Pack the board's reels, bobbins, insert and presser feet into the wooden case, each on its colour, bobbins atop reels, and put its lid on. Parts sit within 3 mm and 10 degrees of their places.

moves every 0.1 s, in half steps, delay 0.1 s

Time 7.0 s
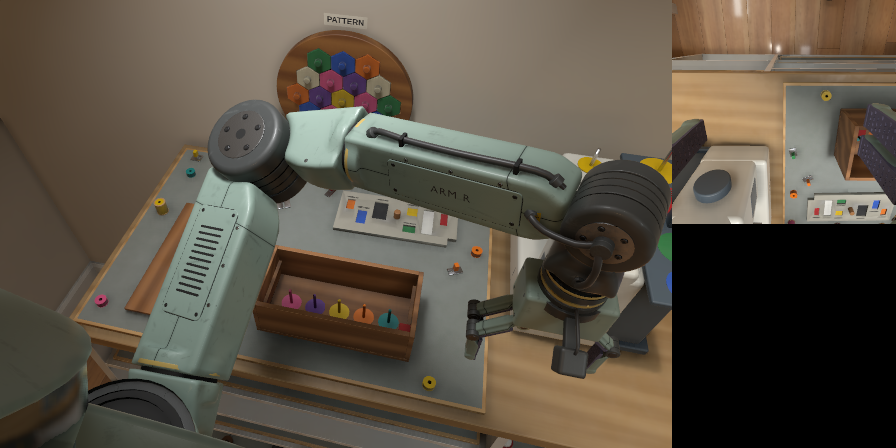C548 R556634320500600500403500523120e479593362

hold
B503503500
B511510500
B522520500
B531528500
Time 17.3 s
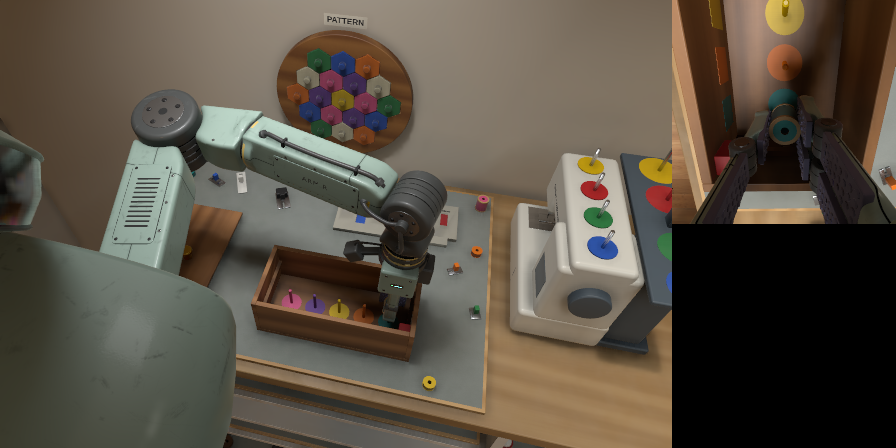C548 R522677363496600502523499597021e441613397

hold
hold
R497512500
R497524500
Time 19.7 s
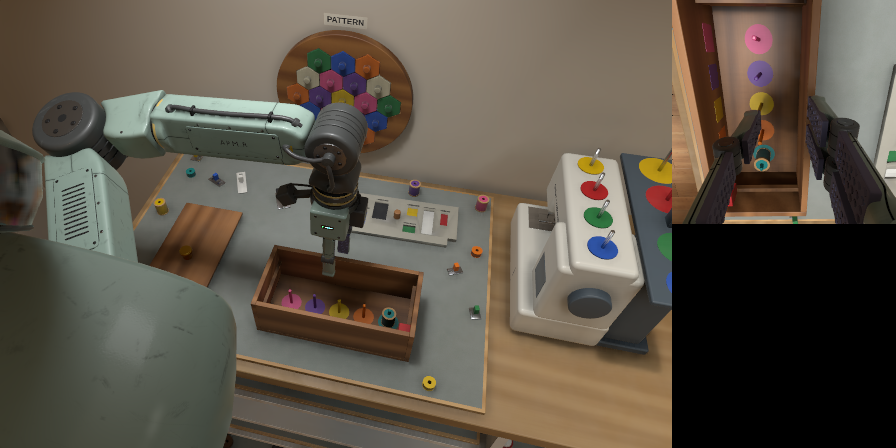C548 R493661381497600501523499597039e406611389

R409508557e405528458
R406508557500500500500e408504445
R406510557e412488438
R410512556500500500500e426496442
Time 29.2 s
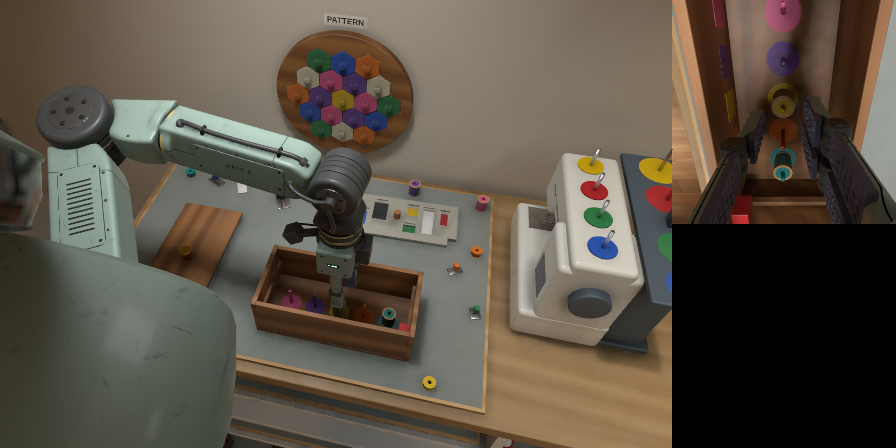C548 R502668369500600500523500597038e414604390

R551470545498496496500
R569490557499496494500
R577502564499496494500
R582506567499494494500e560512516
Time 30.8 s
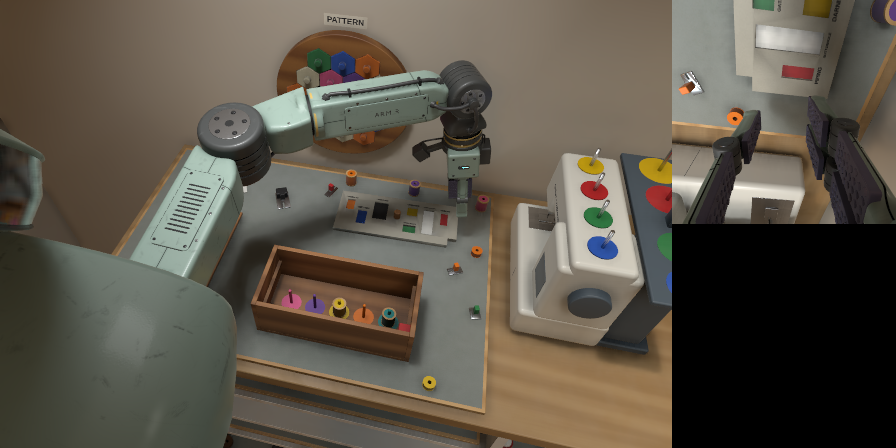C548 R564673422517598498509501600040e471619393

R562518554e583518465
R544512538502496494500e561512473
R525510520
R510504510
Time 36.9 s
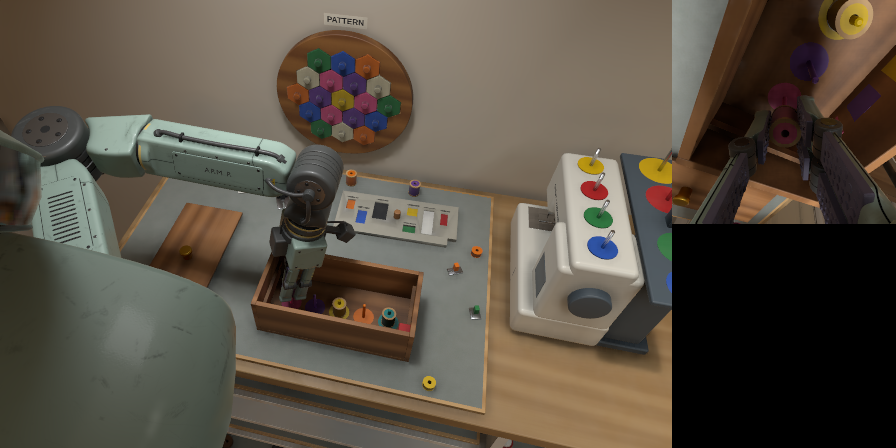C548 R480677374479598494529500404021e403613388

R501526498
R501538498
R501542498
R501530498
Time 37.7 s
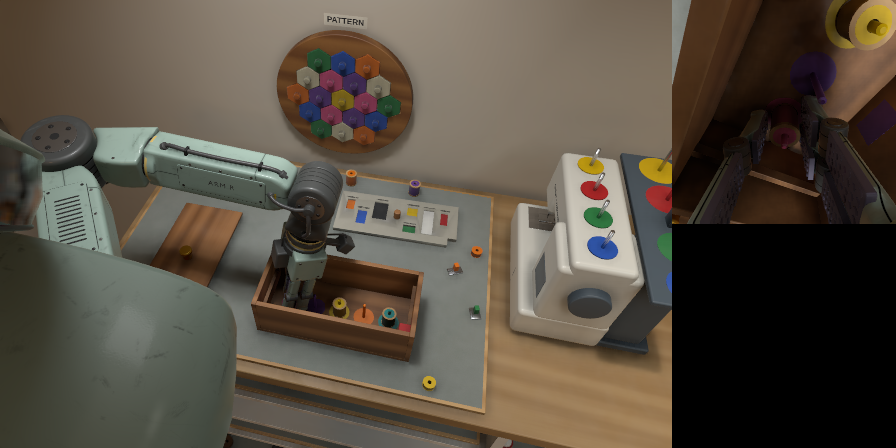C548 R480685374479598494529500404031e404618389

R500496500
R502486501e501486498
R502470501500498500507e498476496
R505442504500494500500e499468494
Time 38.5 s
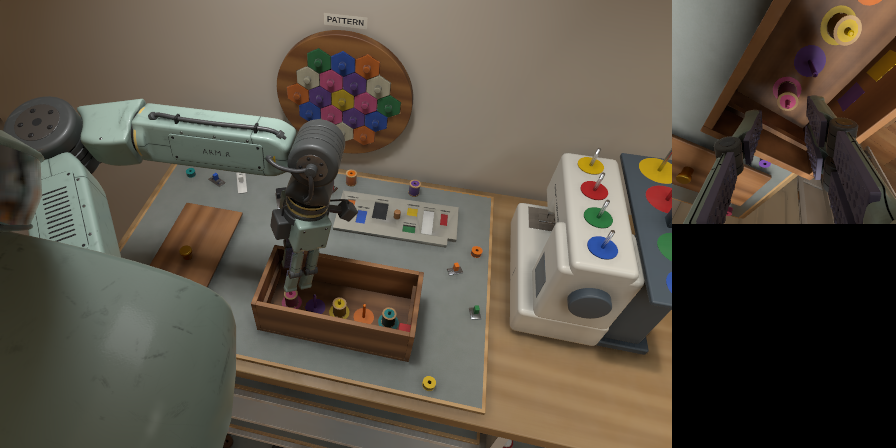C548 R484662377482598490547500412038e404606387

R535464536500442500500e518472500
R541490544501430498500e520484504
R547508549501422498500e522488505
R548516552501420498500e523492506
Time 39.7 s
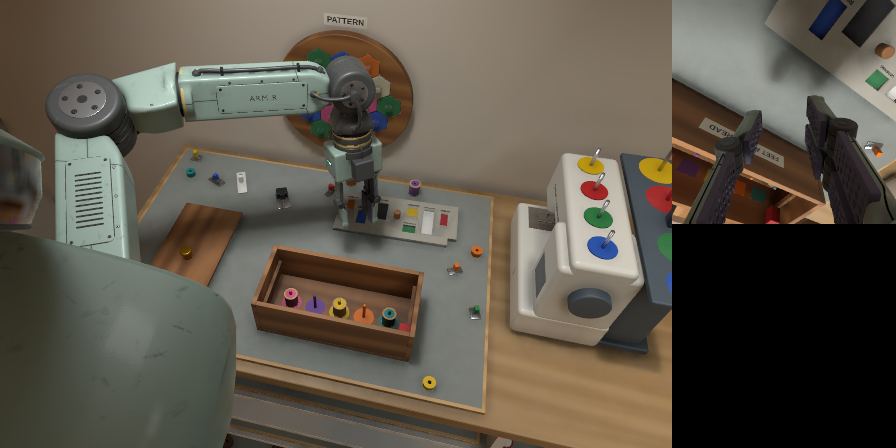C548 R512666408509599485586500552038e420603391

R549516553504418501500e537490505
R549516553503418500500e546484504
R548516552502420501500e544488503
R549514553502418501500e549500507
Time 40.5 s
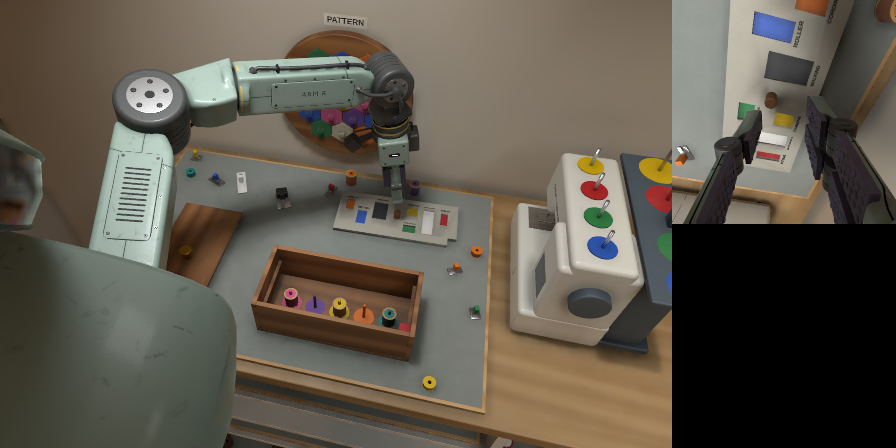C548 R533673432513599503477500597038e441603394

R547516549500420503500e572508497
R543514548500426503500e569512495
R535512539500438500500e561512496
R524508528500456500500e544506494
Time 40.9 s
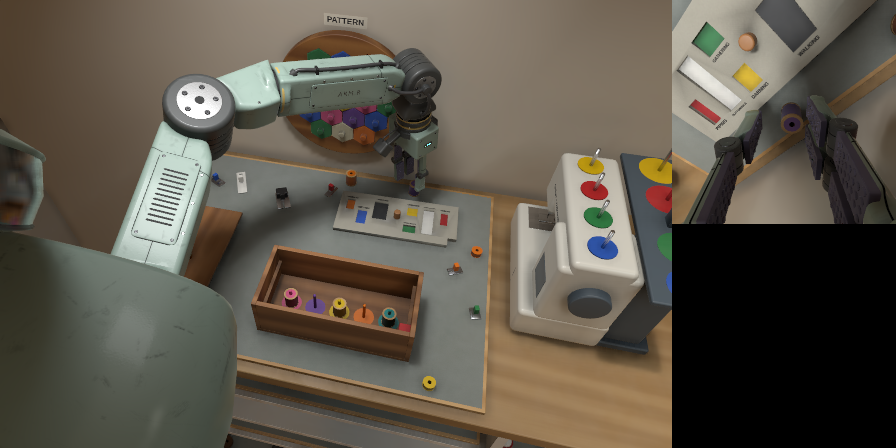C548 R541676441509599507436500577038e456606394

R513506516502476501500
R506502508502490501500
R503500503501496498500
R500500500
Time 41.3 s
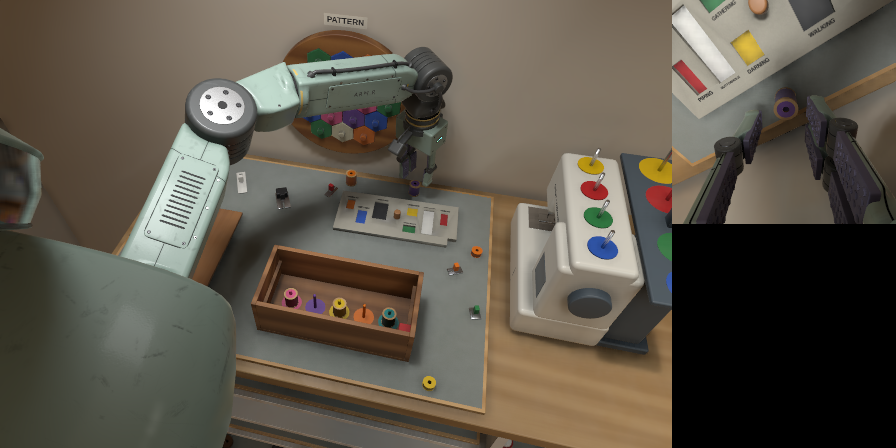C548 R543676443508599508427500569038e460606393

hold
R500504500
R499524502
R496546502
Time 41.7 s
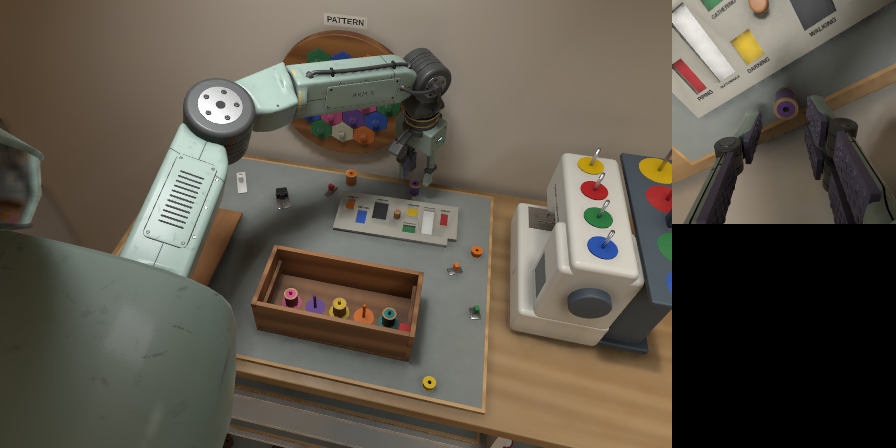C548 R542678443508599509427500569038e459607394

R496548502
R499534502500500500478
R500518500
R501510498
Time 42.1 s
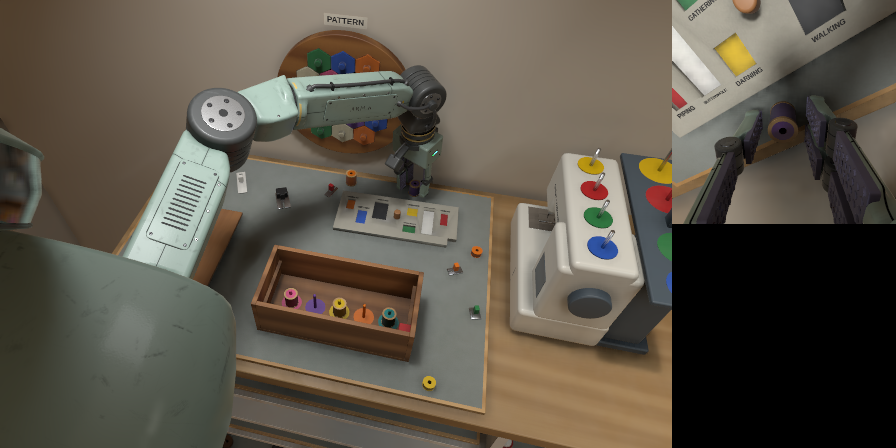C548 R542686444508599509427500569028e459611395

hold
hold
R500500500
hold
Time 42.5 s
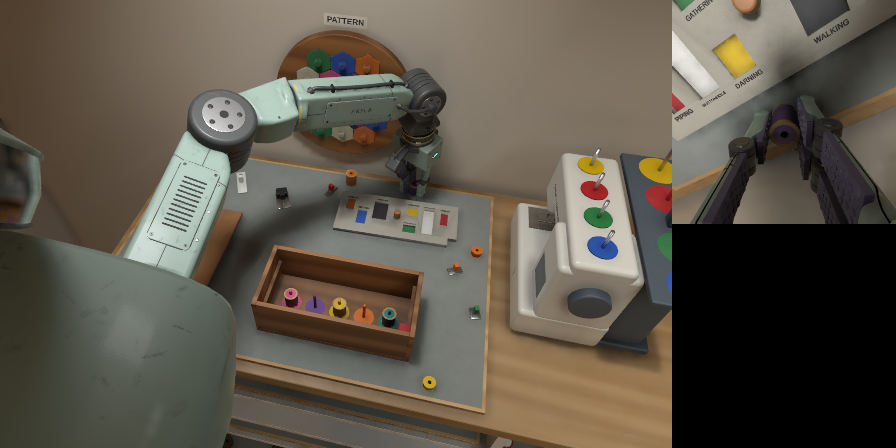C548 R542686443508599509427500569022e459612395

R500500500500500500492
hold
hold
R500488500
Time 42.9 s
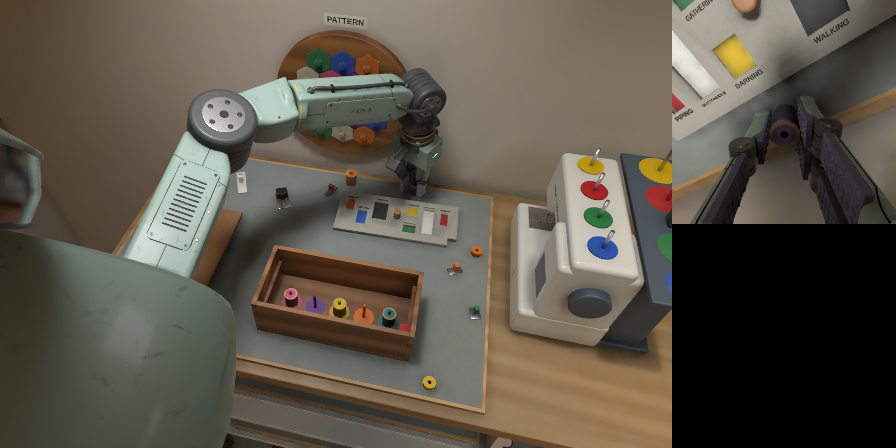C548 R542686443508599509427500569021e459612395

R498472499e501480496
R494452492500504500500e491468495
R487442481500508500500e475464495
R472444461500514500500e454456496
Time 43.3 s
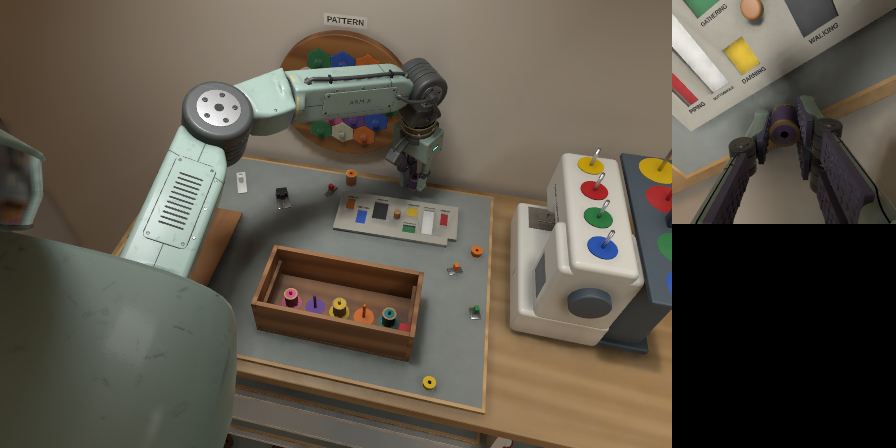C548 R541678441508599509429500571021e456606394

R456456443499520502500
R445468429499524502500e415476500
R440476419497528500500e407500503
R438480415497530500500e403508501
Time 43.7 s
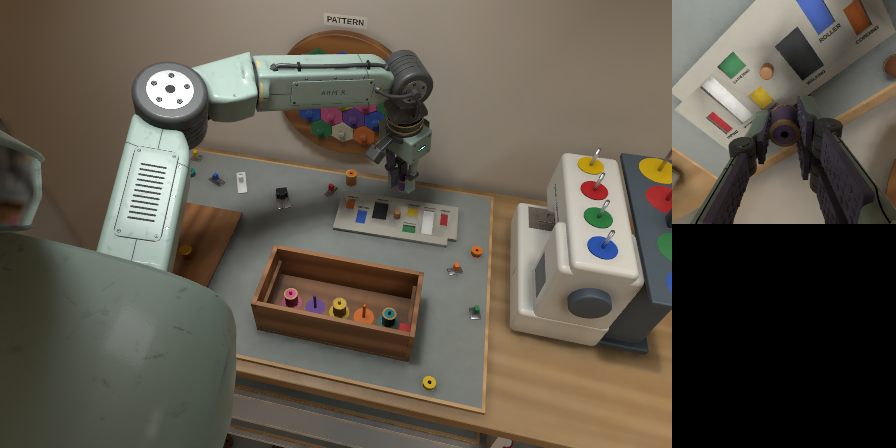C548 R530670427509599508442499581021e439600393

R436480414499530502500e411504494
R438480415499530502500e417514494
R438480415497530500500e422514490
R436480414497530500500e426504483
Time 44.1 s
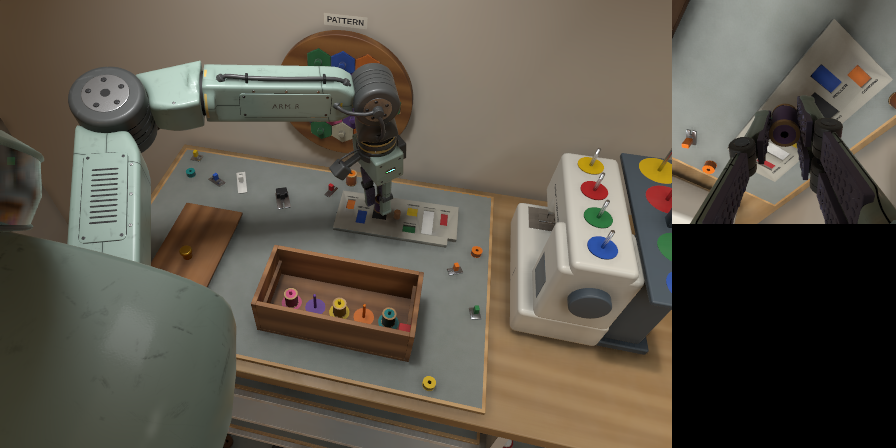C548 R516665407511599505463499593021e421602391

R439480416499530502500e433494478
R438482412499530502500e432494475
R436486414497530500500e434498474
R436494414497530500500e436504473
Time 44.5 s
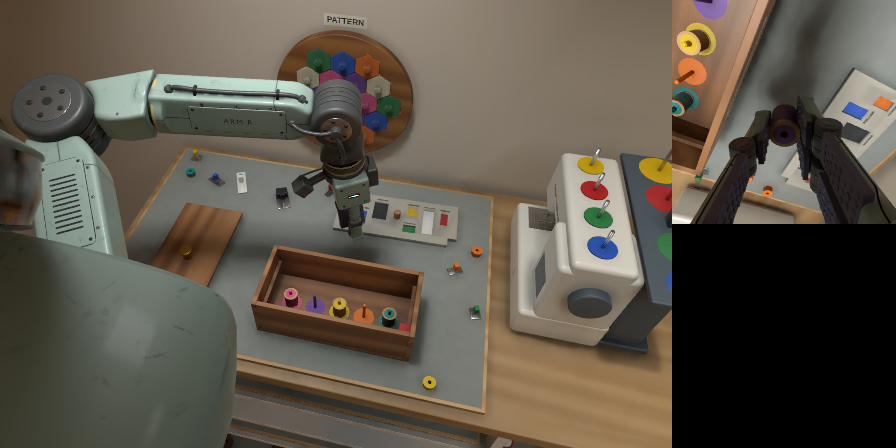C548 R504662391512599504482499598021e406600386

R438500415499530502500e439510473
R443504422499528502500e448512475
R451506434497524500500e454514477
R466506454497516500500
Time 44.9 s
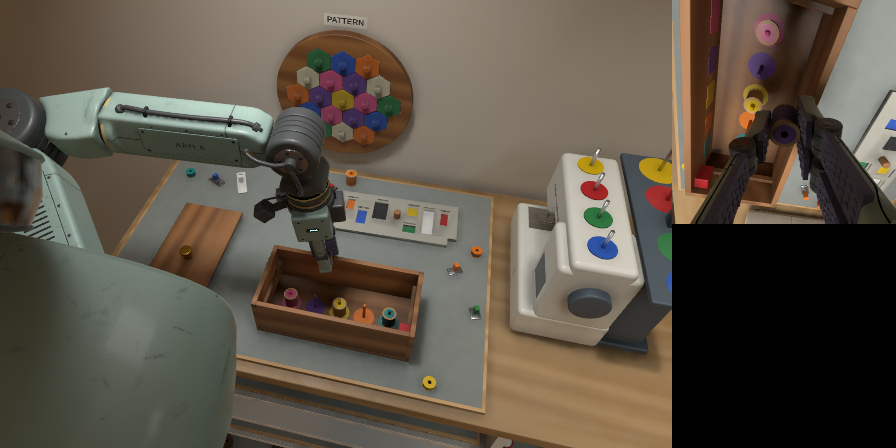C548 R492662375512599501501499600021e395602380

R480506473499510502500
R493502486
R498500496
hold
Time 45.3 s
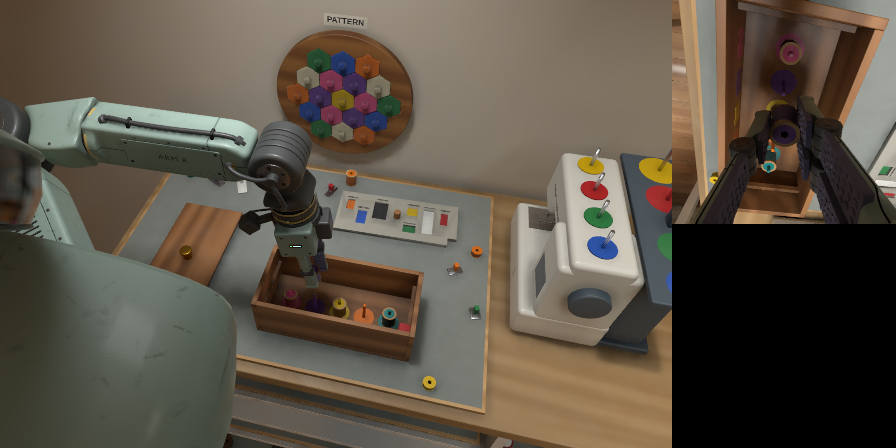C548 R490663371511599500506499600021e393603379

hold
R500520500
R500540500
R500554500
R500554500
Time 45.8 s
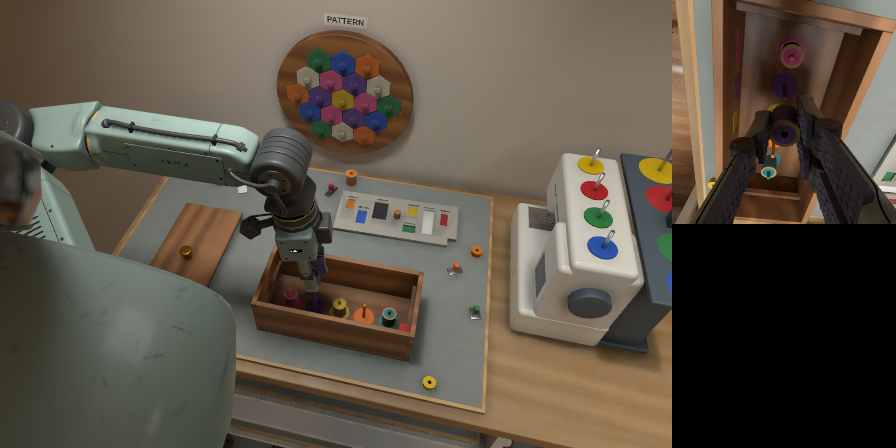C548 R490668371511599500506500600021e393606380

R500540500e499514504
R500526500e500508503
R500516500e499502502
R500510500
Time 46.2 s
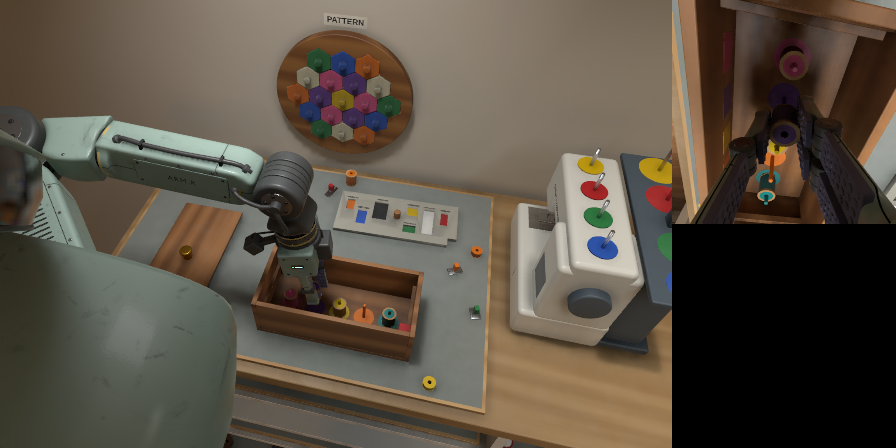C548 R490676371511599500506499600021e393609381

hold
hold
hold
R502512501
R502526501
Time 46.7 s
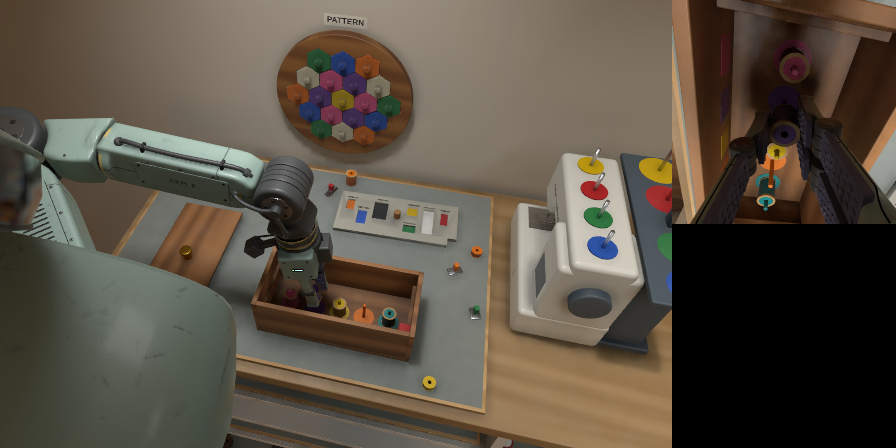C548 R490677371511599500506499600021e393609382

R500532500
R500530500
R500520500
R500510500498500499510
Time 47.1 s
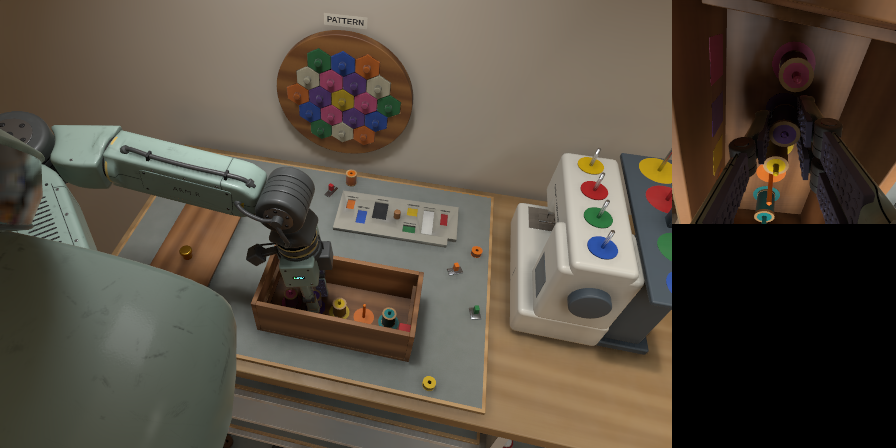C548 R490684371511599500506499600021e394612383

R500504500
R500502500500500500500
hold
R500498500
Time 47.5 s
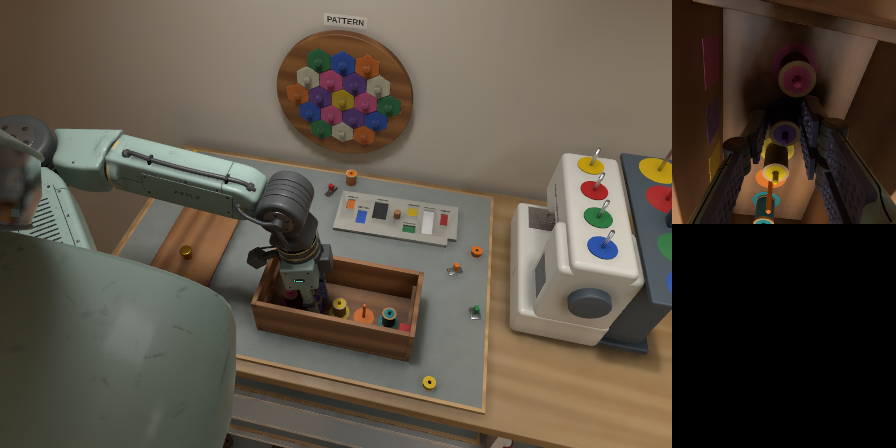C548 R490684371512599499506500600031e394613383

R500486500
R500470500
R500446500e498470490
R499428502500500500504e496462486
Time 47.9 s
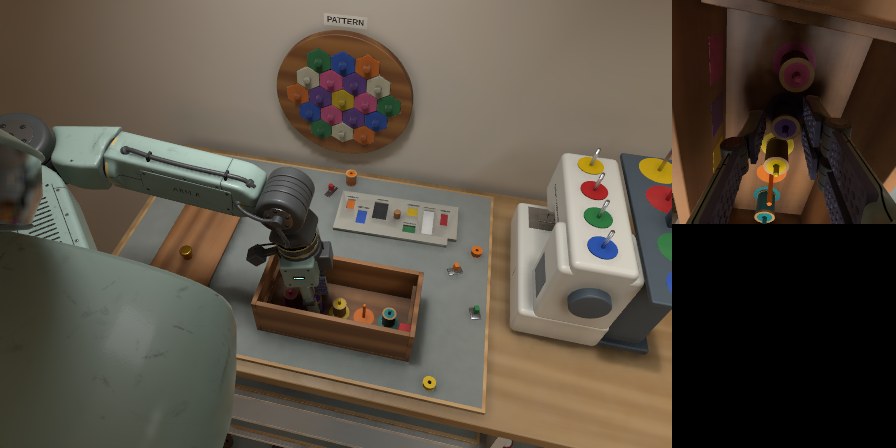C548 R490678371512599500506500600032e393610382

R502418510500496500500e497464487
R506424521498492499500e498472490
R511446543500484497500e499482494
R515470564499476494500e503490497
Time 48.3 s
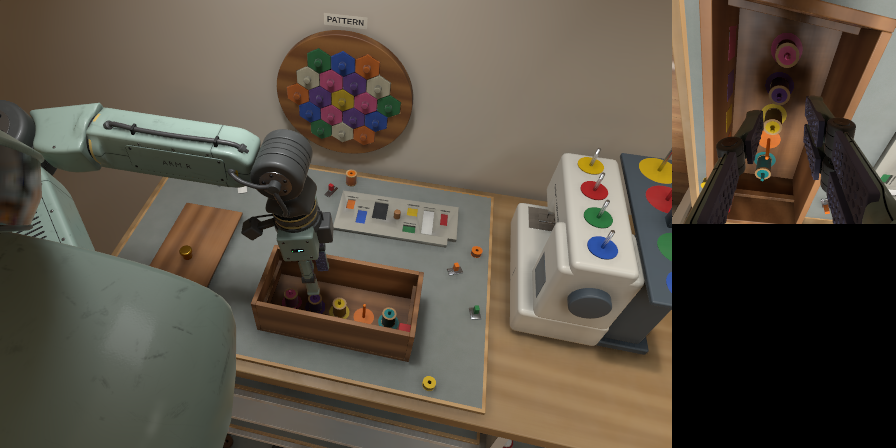C548 R491664374513599500502500600036e393603379

R521492582501470493500
R523504592501466493500
R522512596501464493500e514506511
R522514596504464493500e518504512
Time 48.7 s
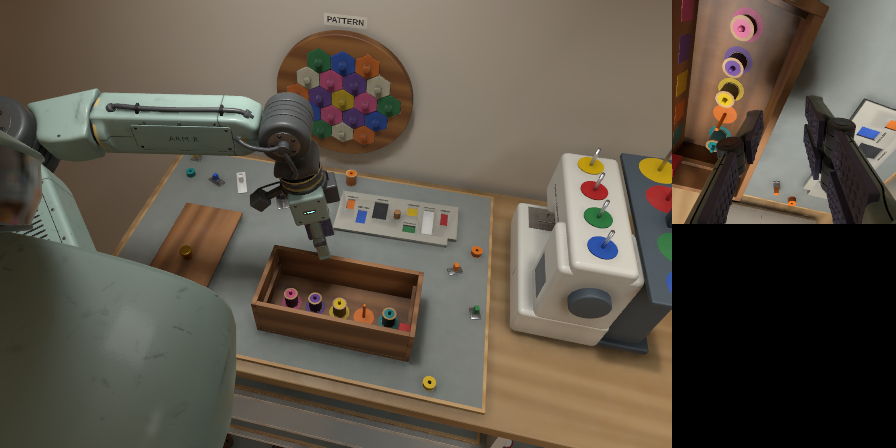C548 R495663394517598503476501597036e395604381

R523518594506464492500e520506514
R523520594504462493500e524512518
R523522592504464493500e527510517
R523522594505464494500e529510519
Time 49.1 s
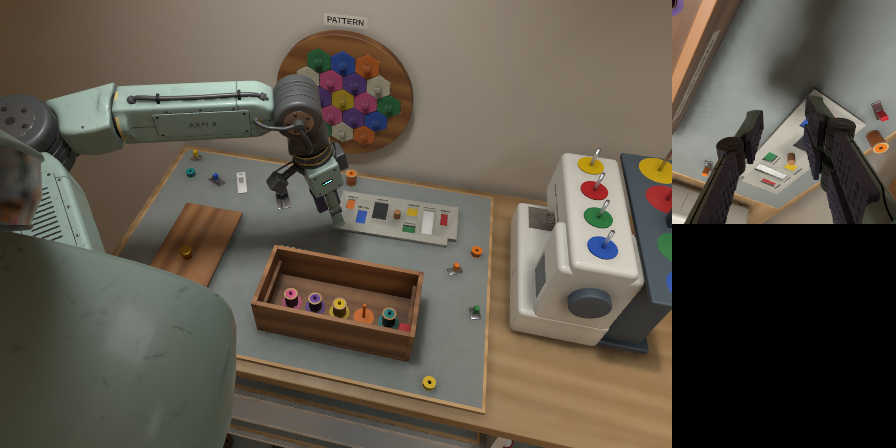C548 R499666412520598510454501589036e400606385

R523522594506464492500e533512520
R523522592506464492500e538512521
R523524592508464494500e542514522
R523524592507466495500e545514521
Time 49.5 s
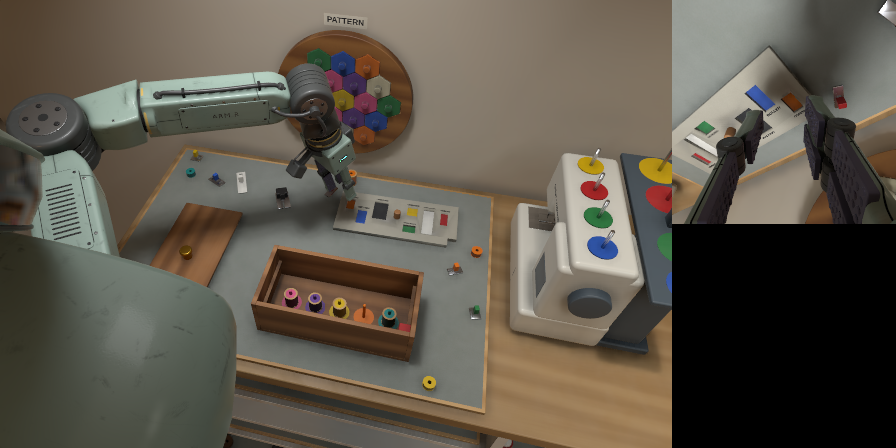C548 R504671431520596518433500574036e408609389

R520522586507468495500e542514519
R517516571507472495500e537512515
R513512550505480497500e528506510
R509506530504488498500e516504506
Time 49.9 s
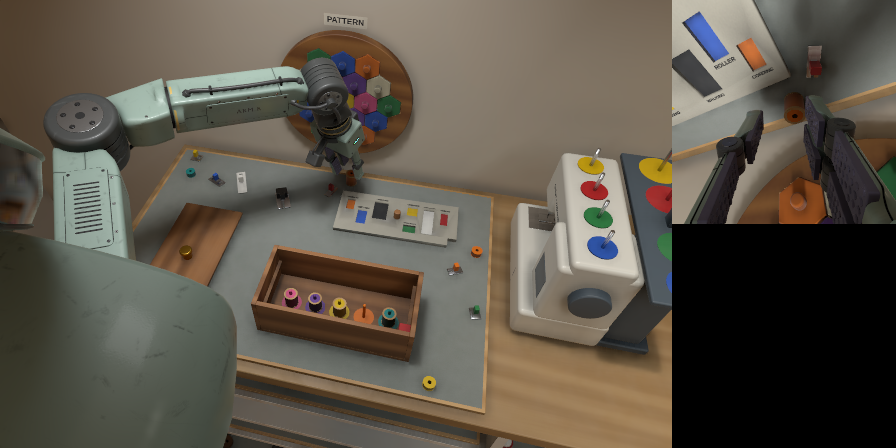C548 R507675448519595526418500558036e416611392

hold
R500502503
hold
hold
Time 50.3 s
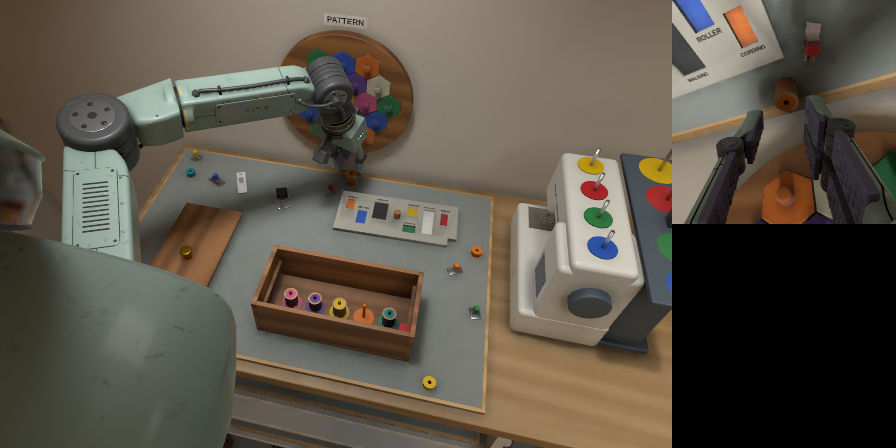C548 R508675451518594528416500555036e416612393

R497526500
R496548502
R497552500
R500538500500500500480
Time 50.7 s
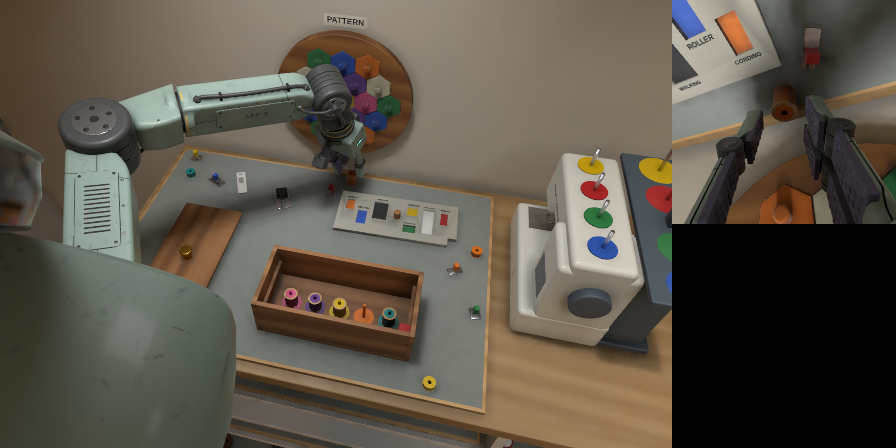C548 R507683451518594528416500555036e416616393

R500520500
R500510500e500500500
Re498496499
hold
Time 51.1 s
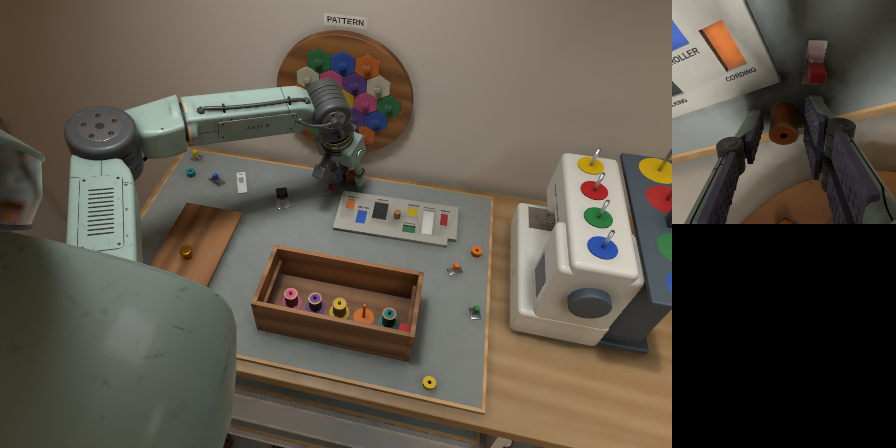C548 R507686451518594528416500555036e416617394

hold
hold
hold
hold
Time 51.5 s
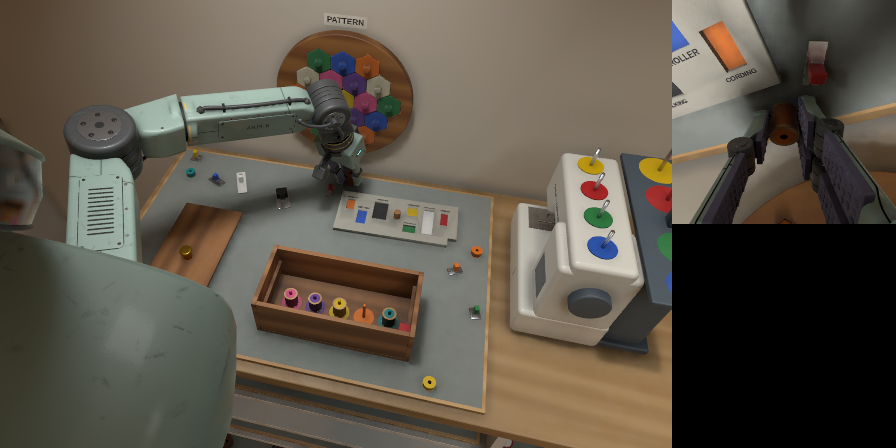C548 R507686451518594528416500555022e416617394

R500488500
R498472499500500500492
R499454492500504500500
R501442480500508500500e489468491
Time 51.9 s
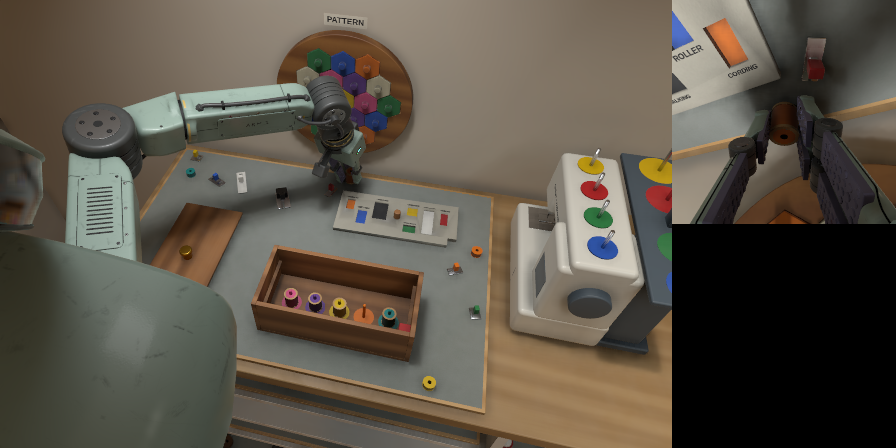C548 R507682450518594528417500555022e415615393

R502444457500514500500e482464488
R504450436500522500500e471470484
R502466416500530500500e467480483
R504476404499536502500e463486482
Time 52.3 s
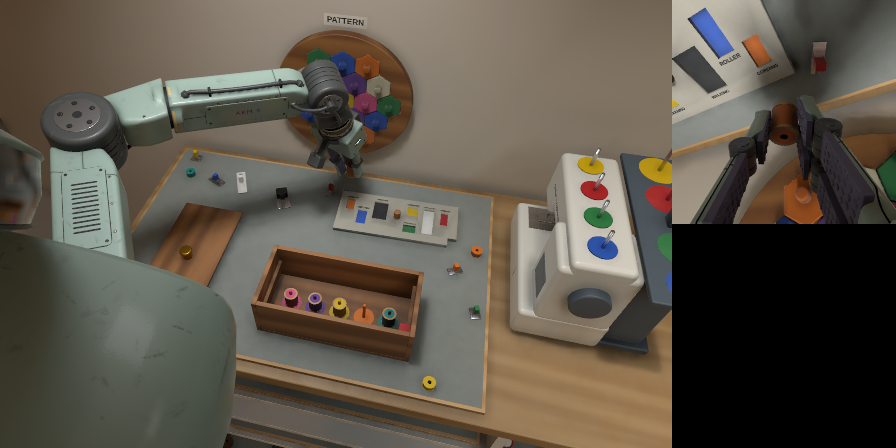C548 R508671440522594526424499565021e410608390

R501480398499538502500e464492484
R501480398497536500500e469492485
R503482399497536500500e475494487
R504482397500536500500e476498488
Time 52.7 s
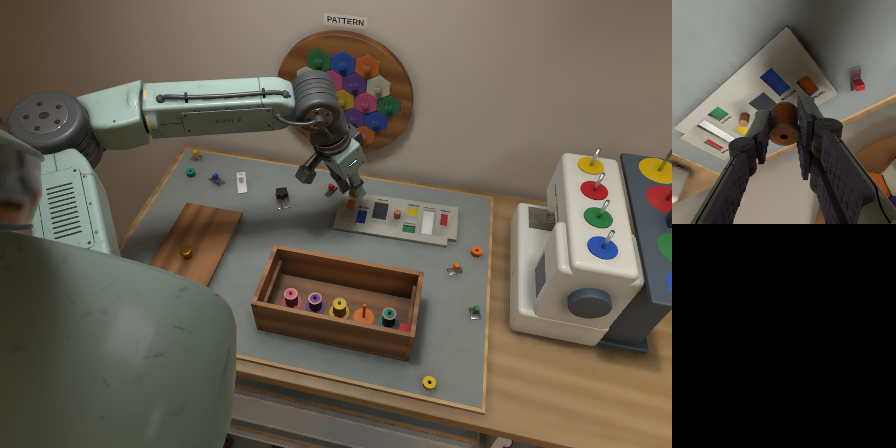C548 R509666416528594518446499584021e403606386

R503482399500536500500e480498489
R503480396497538500500e486496491
R503482399497538500500e489498494
R503488396497538500500e494502498
